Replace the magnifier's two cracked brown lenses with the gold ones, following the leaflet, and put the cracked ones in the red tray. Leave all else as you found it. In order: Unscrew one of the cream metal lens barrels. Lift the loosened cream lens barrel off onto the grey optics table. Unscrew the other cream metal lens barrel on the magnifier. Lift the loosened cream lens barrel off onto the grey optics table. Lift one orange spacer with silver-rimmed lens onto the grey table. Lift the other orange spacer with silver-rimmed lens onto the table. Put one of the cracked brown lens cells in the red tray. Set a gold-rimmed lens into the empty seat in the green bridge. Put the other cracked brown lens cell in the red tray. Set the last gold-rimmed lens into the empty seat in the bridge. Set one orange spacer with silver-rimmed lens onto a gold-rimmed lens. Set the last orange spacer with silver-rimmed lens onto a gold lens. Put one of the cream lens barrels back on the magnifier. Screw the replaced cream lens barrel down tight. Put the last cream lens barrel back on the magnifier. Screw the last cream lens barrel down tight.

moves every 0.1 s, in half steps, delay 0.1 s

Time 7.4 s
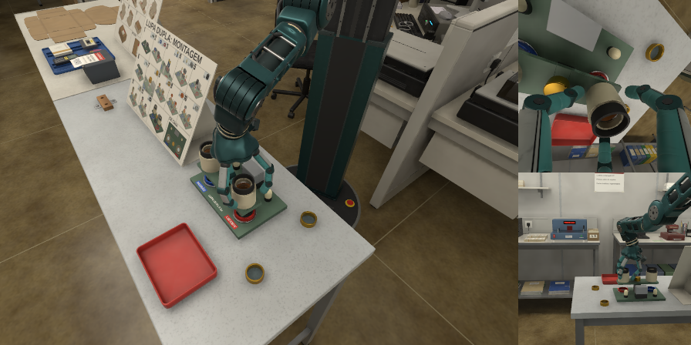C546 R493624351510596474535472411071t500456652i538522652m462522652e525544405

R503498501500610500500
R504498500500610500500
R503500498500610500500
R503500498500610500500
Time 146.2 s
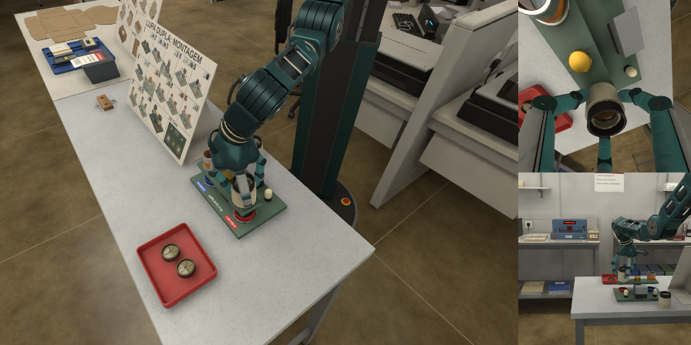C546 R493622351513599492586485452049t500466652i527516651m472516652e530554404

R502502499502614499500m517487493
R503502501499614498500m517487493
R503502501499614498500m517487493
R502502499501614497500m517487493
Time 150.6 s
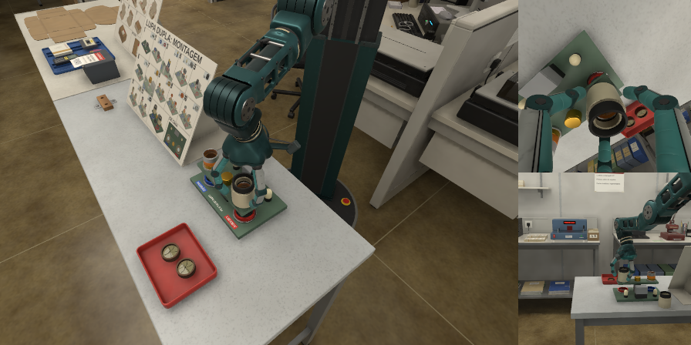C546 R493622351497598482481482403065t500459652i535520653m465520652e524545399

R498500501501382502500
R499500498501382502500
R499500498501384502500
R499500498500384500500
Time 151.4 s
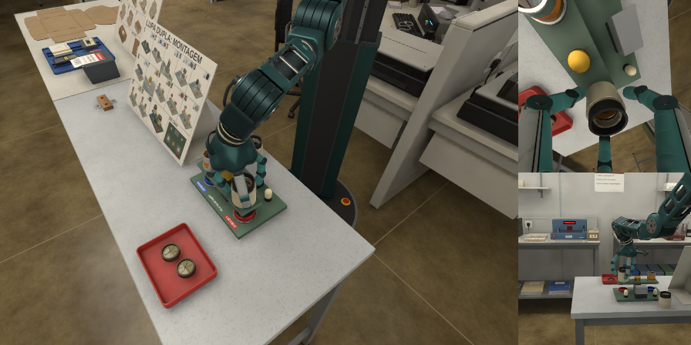C546 R493622350518598499598482490065t500459652i535520653m465520652e532558408

R499500498499392503500t500507499i490494498m509495498
R499500498499432503500t500504500i496498500m503498500
R500500500500476500500t500504501i501500501m503498501
Rt500501500i497498499m501499500
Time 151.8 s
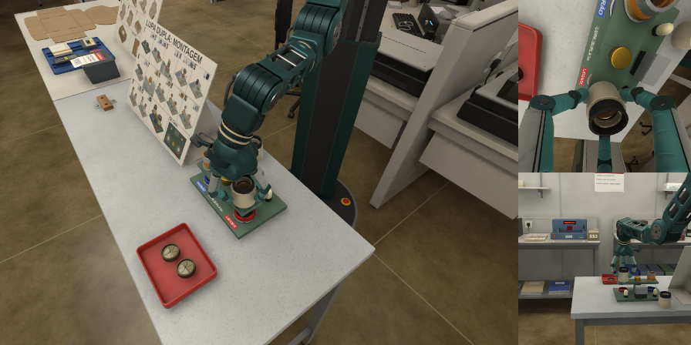C546 R493622350514599509585483550054t500464652i531518653m470517652e532560411

Rt500507498i488493496m509495497
R500502500500500500500t500512496i481489493m516491494
R500500500t500514495i480489492m517490493
hold
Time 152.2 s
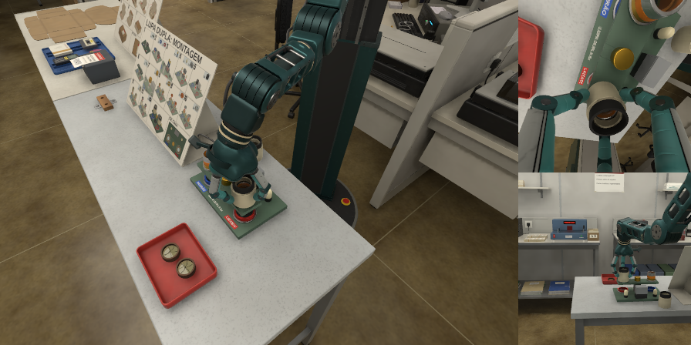C546 R493622350515599509585483550050t500466652i529517652m473516651e532560411

hold
R499500503500550500500
R499500503499598498500m516491494
R501500504500616500500
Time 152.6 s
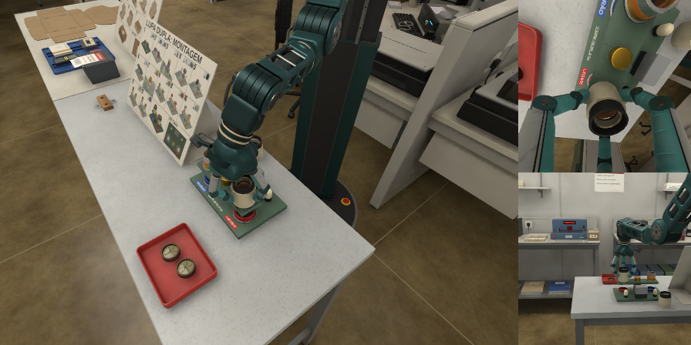C546 R493622350516599505594483528049t500466652i529517652m473516651e532559410

R501500504502618499500
R501500504502618499500
R503500503500618500500
R503500503500616500500
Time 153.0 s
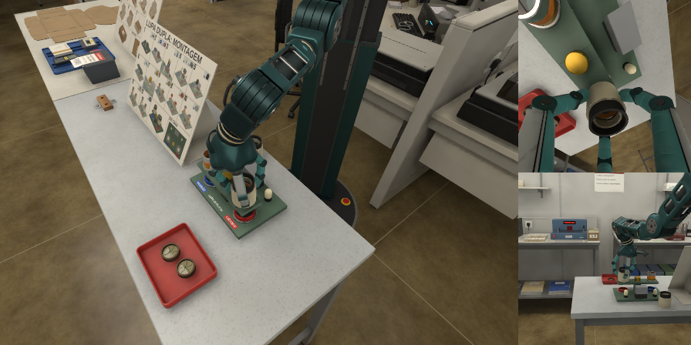C546 R493622350514598490581483445049t500466652i529517652m473516651e530553404

R505500502501616497500
R505500502501618497500
R507500502499618498500
R506500500499616498500
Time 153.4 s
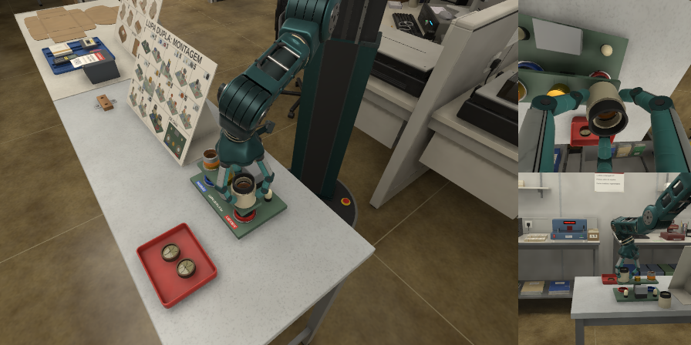C546 R493622351501598482509482402049t500466651i529517652m473516651e525547399

R506500500499616498500
R506500498499618498500
R505500496499618498500
R505500496499618498500
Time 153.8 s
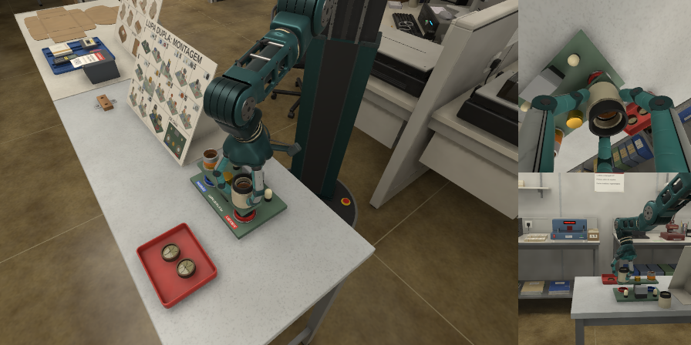C546 R493623351487598488430483431049t500466651i529517652m473516652e522545400

R505500496497616499500
R504500494497618499500
R502500495498618501500
R502500495498618501500
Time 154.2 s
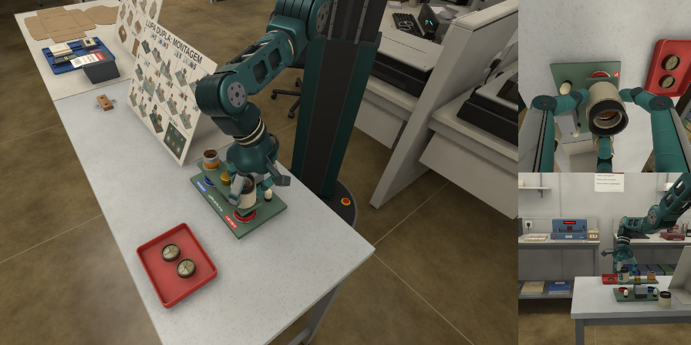C546 R493623351483598503402483510049t500466651i529517652m473516652e523551405

R500500496496618501500t500511497i483491494m514493495
R500500496496618501500t500508498i486493496m511495497
R500500496496610501500t500505499i491495497m507497498
R500500496498570501500t500502499i497498499m503499499
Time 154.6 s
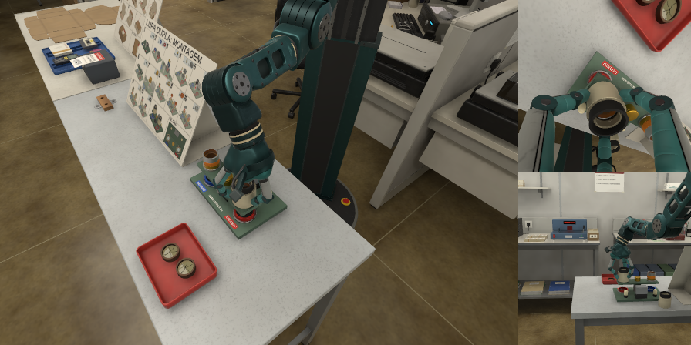C546 R493623351491598515445482582050t500466652i529517652m473516652e527558411

Rt500500499i500500499m499500500
R500500496499504503500t500499500i500500499
Rt500498500i500500499m498501500
Ri499500500
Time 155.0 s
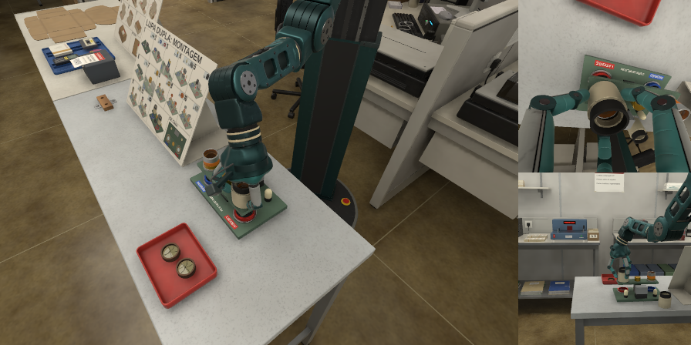C546 R494623350494598516463483591053t500465651i532518652m471517652e527558412

R497500499499492503500t500498500i501500500m498501500
R498500501499450503500t500498500i502501500m497502500
R501500502500406500500m498501500
R501498502500386500500t500498500m497502500
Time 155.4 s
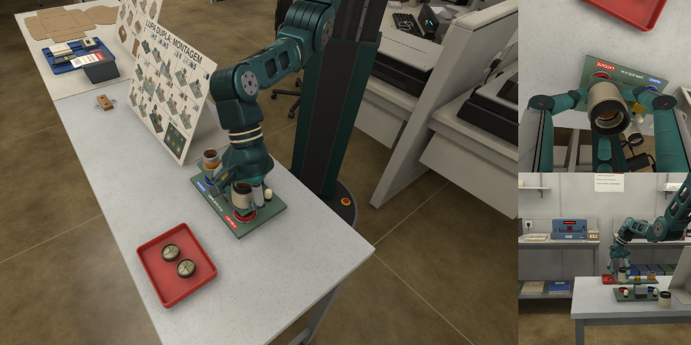C546 R493623350489598514441483579058t500463651i533519652m469518652e526557410

R501498502500382500500i501501500m497502500
R501500502500384500500t500498501
R501500502500384500500t500498501i501501501
R499500503502382499500
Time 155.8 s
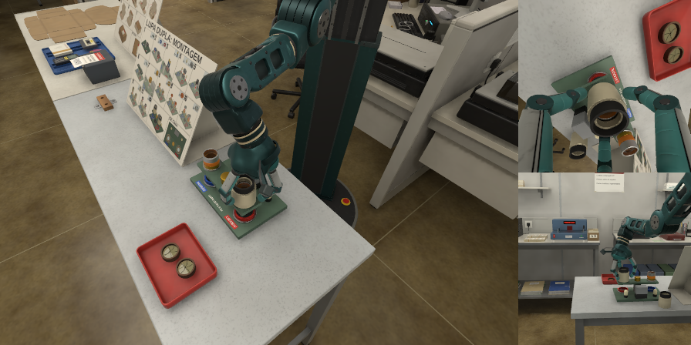C546 R493623351482598500402482506063t500460652i535520652m466520652e523550405

R498498501502382499500
R498498501500384500500
R501500502500382500500
R501500502502382499500
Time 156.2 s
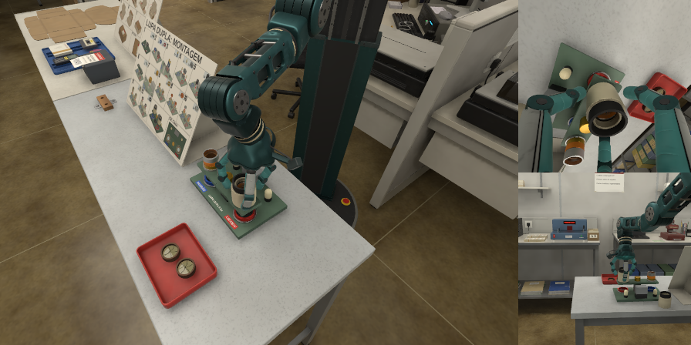C546 R493623351488598486433482428065t500459652i536521653m465520652e522545399

R497498499501384502500
R497498499501382502500
R500500500500382500500
R499500498500382500500
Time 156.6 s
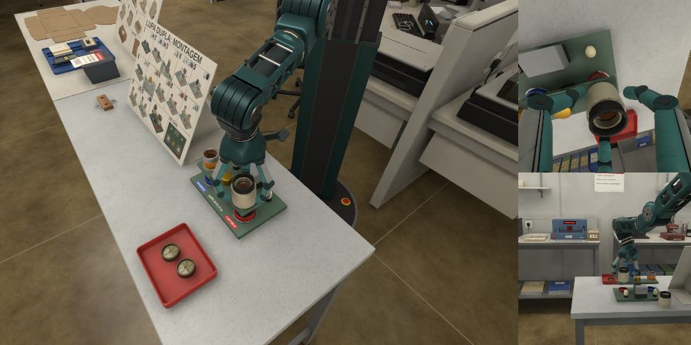C546 R493622351503598483514482403065t500459652i535520653m465520652e526548400

R499502498501382502500
R499500498501382502500
R499500498500384500500
R499500498498384501500
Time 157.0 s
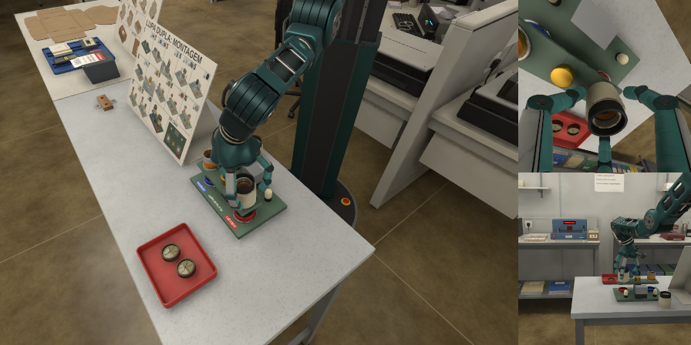C546 R493622350517598493589482459065t500459652i535520653m465520652e530554405

R502502499498382501500t500502500i498499500m502499501
R502500499498382501500t500504500i495497499m504498500
R499500498498390501500t500502500i498499500m501499500
R499500498499432503500t500505500i496497500m504497500
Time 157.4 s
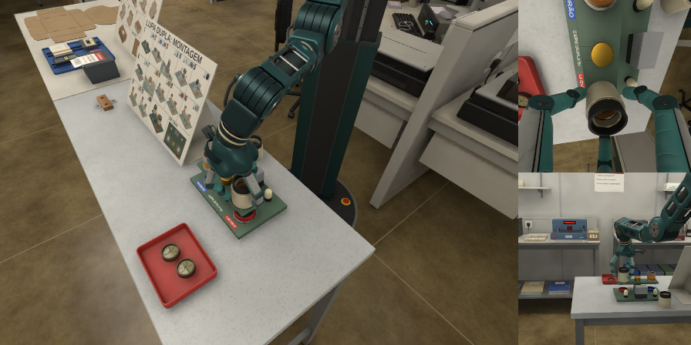C546 R493622350517598506593482532059t500462652i533519652m467519652e532560411

Rt500501500i499500500m501500500
Rt500506499i493496498m507496498
Rt500511497i486492495m514492495
Rt500515495i480488492m519489493
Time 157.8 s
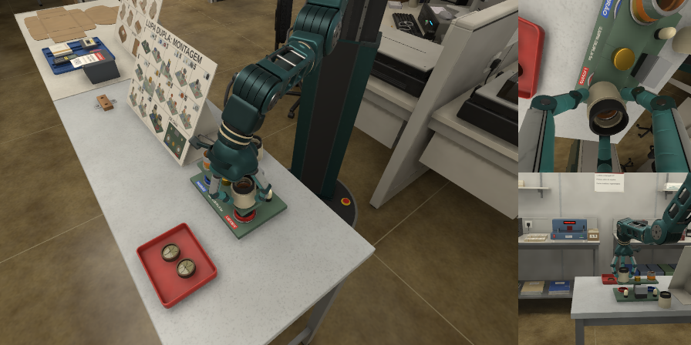C546 R493623350514599509585483550052t500466652i530518652m471517651e532560412

Rt500514495
Rm516491494
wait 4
R503498501
hold
hold
R501498504501548497500
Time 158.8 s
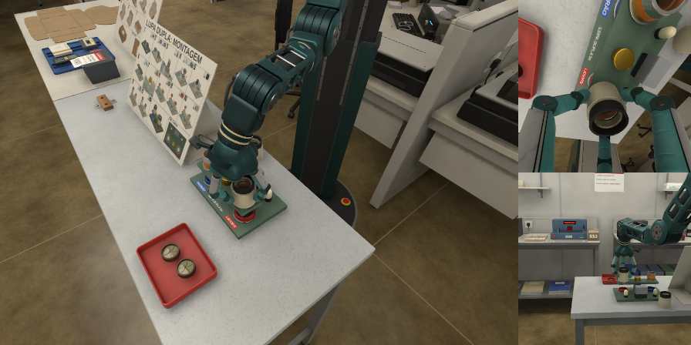C546 R493623350514599509585483550049t500467652i529517652m473516651e532561412

R501498504501598497500
R501498504500616500500
R504498505500618500500
R504498505502618499500
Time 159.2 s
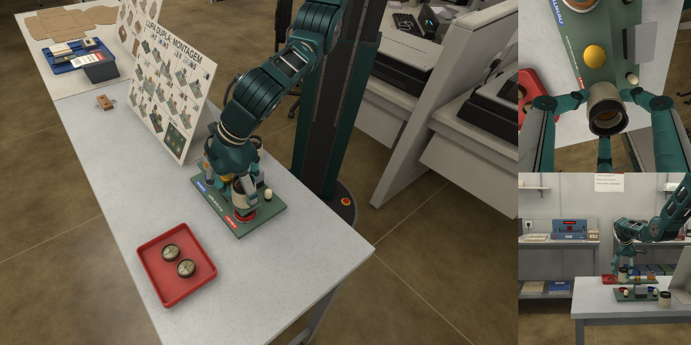C546 R493623350517598495595482475049t500467652i529517652m472516651e531557407

R506498504502618499500
R505498502502620499500
R507498502501620497500
R507498502501618497500
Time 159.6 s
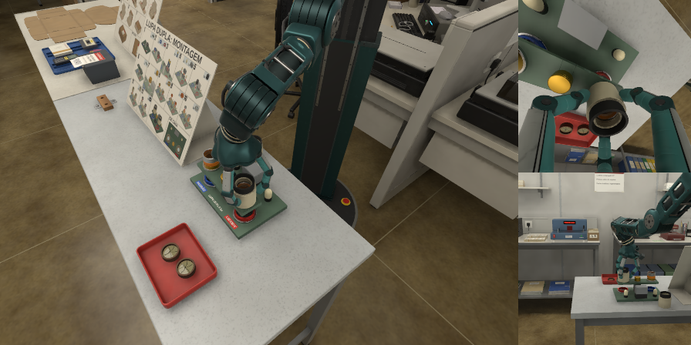C546 R493623351507598483541482410049t500467652i529517652m472516651e527550401

R507498502501618497500
R508498499501618497500
R508498499499618498500
R507498497499618498500
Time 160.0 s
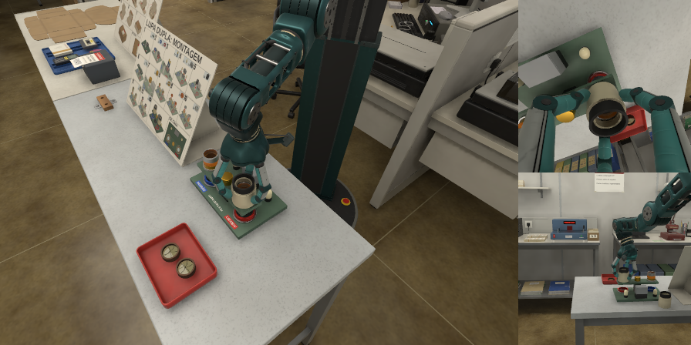C546 R493623351491598484456482412049t500467651i529517652m472516652e523545399

R507498497499616498500
R505498496499618498500
R505498496497618499500
R505498496497616499500i483489493m517490493
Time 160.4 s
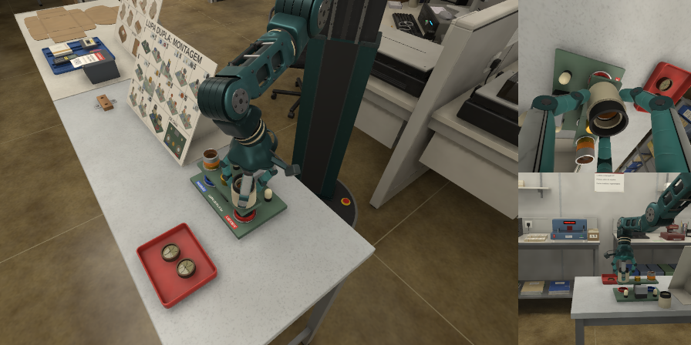C546 R493623351483598497404482478049t500467651i529517652m472516652e522548402

R502498495497616499500
R502498495498618501500
R500498496496618501500t500509497i486492495m513492495
R500498496496618501500t500503499i495497499m505497499
